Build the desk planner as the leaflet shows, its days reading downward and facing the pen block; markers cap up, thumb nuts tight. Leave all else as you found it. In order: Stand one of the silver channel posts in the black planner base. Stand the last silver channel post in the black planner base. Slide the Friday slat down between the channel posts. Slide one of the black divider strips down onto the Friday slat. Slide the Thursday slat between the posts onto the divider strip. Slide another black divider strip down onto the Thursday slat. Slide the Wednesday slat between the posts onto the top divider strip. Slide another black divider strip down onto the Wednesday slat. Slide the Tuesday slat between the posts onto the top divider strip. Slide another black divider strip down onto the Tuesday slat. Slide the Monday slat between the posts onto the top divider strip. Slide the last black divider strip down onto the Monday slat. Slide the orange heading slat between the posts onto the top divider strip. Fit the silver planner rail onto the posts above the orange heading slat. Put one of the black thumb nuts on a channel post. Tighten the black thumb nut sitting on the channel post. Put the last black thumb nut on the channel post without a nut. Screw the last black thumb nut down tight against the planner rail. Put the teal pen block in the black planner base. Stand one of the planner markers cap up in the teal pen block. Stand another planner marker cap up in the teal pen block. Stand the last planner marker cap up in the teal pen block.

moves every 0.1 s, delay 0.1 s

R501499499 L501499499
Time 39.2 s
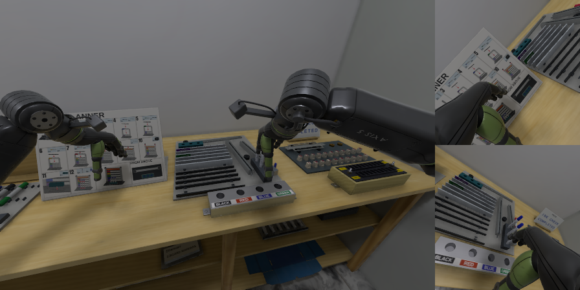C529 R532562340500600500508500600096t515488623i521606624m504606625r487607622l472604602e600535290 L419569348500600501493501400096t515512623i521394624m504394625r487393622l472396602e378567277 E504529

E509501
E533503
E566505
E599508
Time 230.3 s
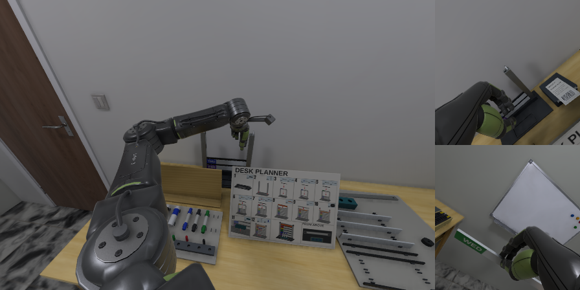C531 R700570184540591493589459480000t515540623i523553625m506553624r490543556l478542551e603563145 L528587391503600504473505404010t515466624i524440625m506441625r490460566l479461560e446556350 E555531

L533498445499509501500
L532499446499509501500
L531500446499508501500e534495506
L531500446499508500500e539493504
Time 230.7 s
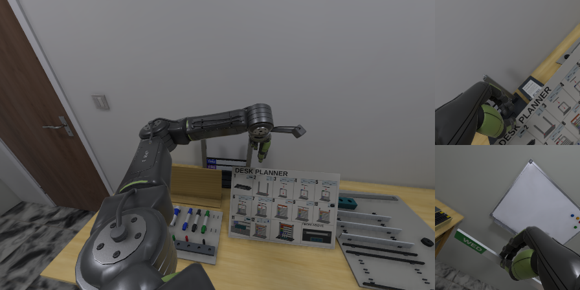C531 R700570184540591493589459480000t515540623i523553625m506553624r490543556l478542551e603563145 L543585367502600503460504408010t515466624i524440625m506441625r490460566l479461560e457555353 E555531

L532499445499508500500
L532500445499508501500
R499498500 L532502446499509501500
L531509448499509500500e547499494
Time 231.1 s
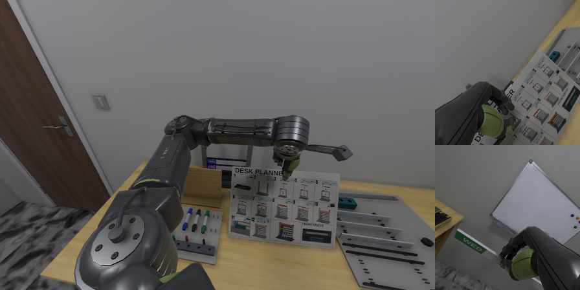C531 R700570184540591493589459480000t515540623i523553625m506553624r490543556l478542551e603563145 L558585343501600502450502414010t515466624i524440625m506441625r490460566l479461560e476553354 E555531

L529519450499508500500e546503491
L525532457499506500500
L520543464499505500500
L515551472500505500500
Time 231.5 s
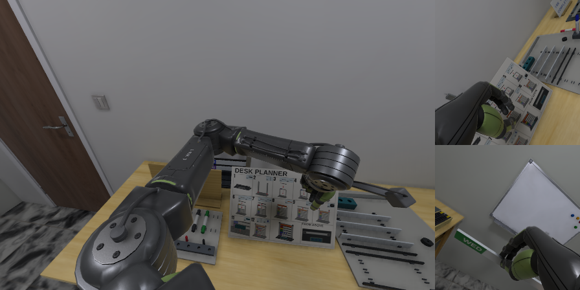C531 R700570184540591493589459480000t515540623i523553625m506553624r490543556l478542551e603563145 L570594322500600501440501420010t515466624i524440625m506441625r490460566l479461560e496555351 E555531

L511555479500504500500e520528490
L509553483499503499500e514528491
L507547486499502499500e512524491
L505535490500502500500
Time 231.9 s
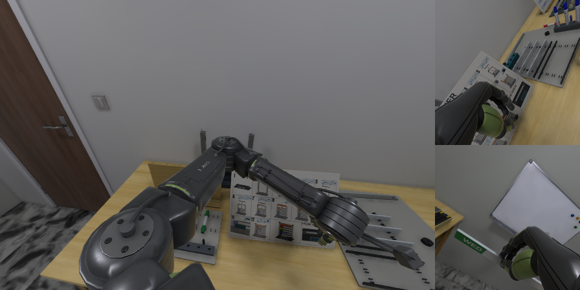C531 R699570184540591493589459480000t515540623i523553625m506553624r490543556l478542551e603563145 L577617311500600501435500424010t515466624i524440625m506441625r490460566l479461560e505567346 E555531

L502523493
L500511496
hold
hold
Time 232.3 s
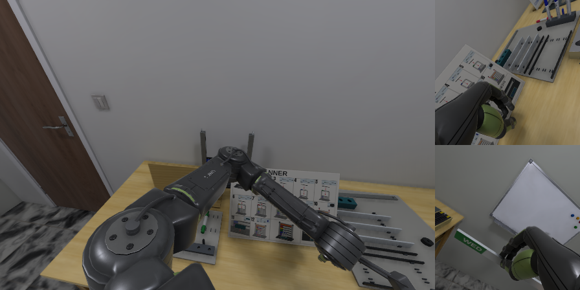C531 R699570184540591493589459480000t515540623i523553625m506553624r490543556l478542551e603563145 L579629308500600501434500425010t515466624i524440625m506441625r490460566l479461560e508573344 E555531

hold
L499499501
R498498501
R498497501
R497497501
L498499500
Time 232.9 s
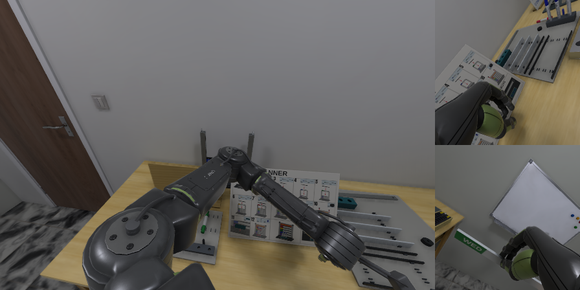C531 R699570184540591493589459480000t515540623i523553625m506553624r490543556l478542551e603563145 L579629308500600501434500425010t515466624i524440625m506441625r490460566l479461560e508573344 E555531

hold
hold
B500500502
B500500506
B500501512
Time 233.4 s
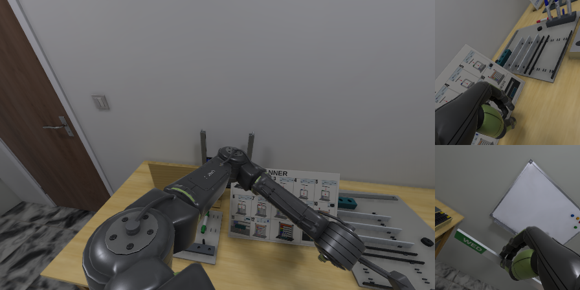C531 R699570184540591493589459480000t515540623i523553625m506553624r490543556l478542551e603563145 L579629308500600501434500425010t515466624i524440625m506441625r490460566l479461560e508573344 E555531

B500501519
B500501525
B500501531
B500502537
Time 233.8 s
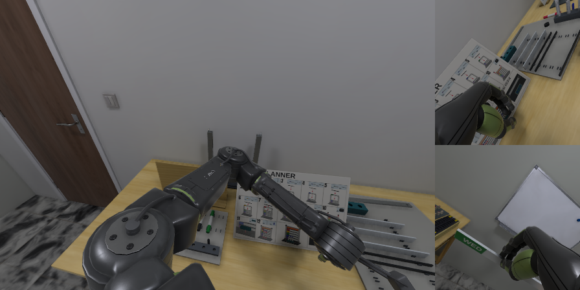C531 R699570184540591493589459480000t515540623i523553625m506553624r490543556l478542551e603563145 L579629308500600501434500425010t515466624i524440625m506441625r490460566l479461560e508573344 E555531

B500502544
B501502549
B501502554
B500503559
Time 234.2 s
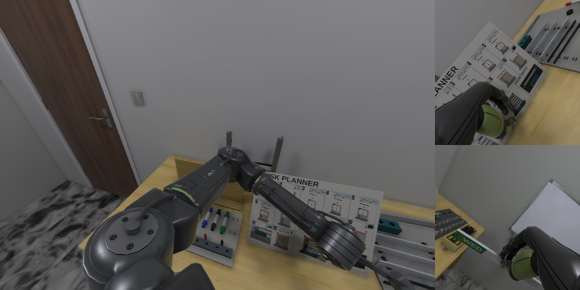C531 R699570184540591493589459480000t515540623i523553625m506553624r490543556l478542551e603563145 L579629308500600501434500425010t515466624i524440625m506441625r490460566l479461560e508573344 E555531

B500503563
B500503567
B500503571
B500503574
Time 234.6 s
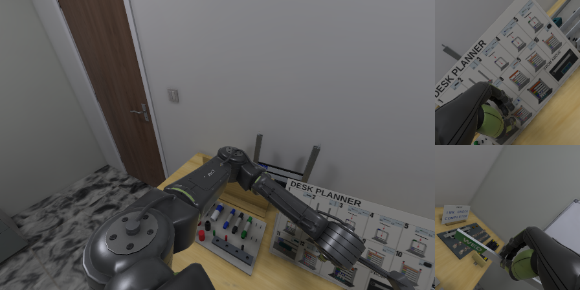C531 R699570184540591493589459480000t515540623i523553625m506553624r490543556l478542551e603563145 L579629308500600500434500425010t515466624i524440625m506441625r490460566l479461560e508573344 E555531

B501503577
B501503580
B500504581
B500504582
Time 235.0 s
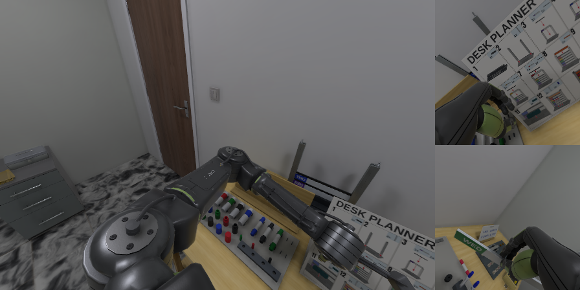C531 R699570184540591493589459480000t515540623i523553625m506553624r490543556l478542551e603563145 L579629308500600501434500425010t515466624i524440625m506441625r490460566l479461560e508573344 E555531

B500504584
B500503584
B500503585
B501504583
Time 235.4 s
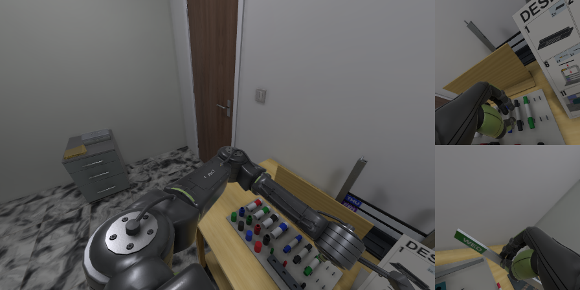C531 R699569184540591493589459480000t515540623i523553625m506553624r490543556l478542551e603563145 L579629308500600500434500425010t515466624i524440625m506441625r490460566l479461560e508573344 E555531

B501504583
Rt507545471i492469479 B500503581
B500503579
B500504576
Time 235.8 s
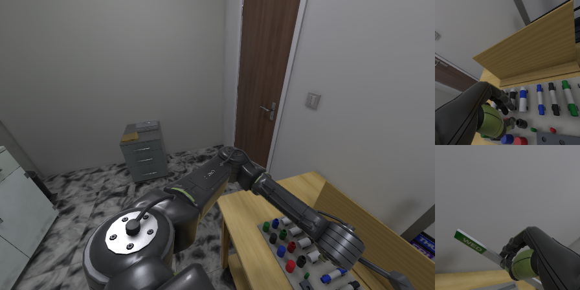C531 R699570184540591493589459480000t514540624i523552625m506553624r490543556l478542551e603563145 L579629308500600500434500425010t515466624i524440625m506441625r490460566l479461560e508573344 E555531

B500503573
B500503570
B501503566
B501503562
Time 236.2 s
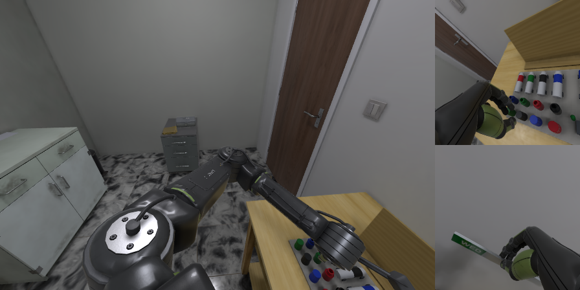C531 R699569184540591493589459480000t514539624i523551625m506553624r490543556l478542551e603563145 L579629308500600500434500425010t515466624i524440625m506441625r490460566l479461560e508573344 E555531

B500502557
B500502552
Rt509546470 B500502546
B500502541
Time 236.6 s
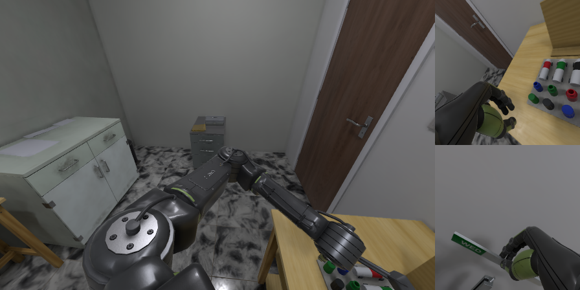C531 R699570184540591493589459480000t514539624i523551625m506553624r490543556l478542551e603563145 L579629308500600500434500425010t515466624i524440625m506441625r490460566l479461560e508573344 E555531

B500502535
B500501529
B500501523
B501500517
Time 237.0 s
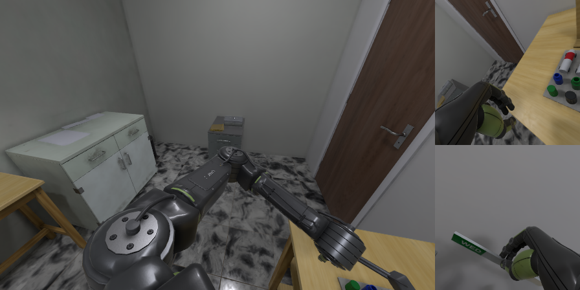C531 R699570184540591493589459480000t514539624i523551625m506553624r490543556l478542551e603563145 L579629308500600500434500425010t515466624i524440625m506441625r490460566l479461560e508573344 E555531

B501500510
hold
hold
hold
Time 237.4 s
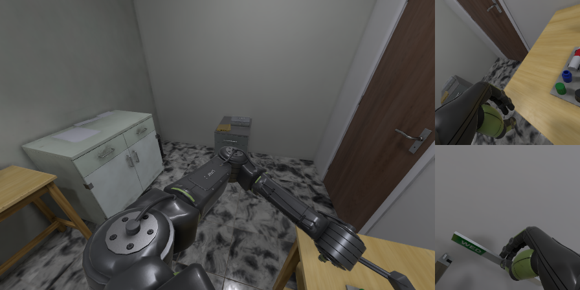C531 R699570184540591493589459480000t514539624i523551625m506553624r490543556l478542551e603563145 L579629308500600500434500425010t515466624i524440625m506441625r490460566l479461560e508573344 E555531

hold
hold
hold
E494501
E478501
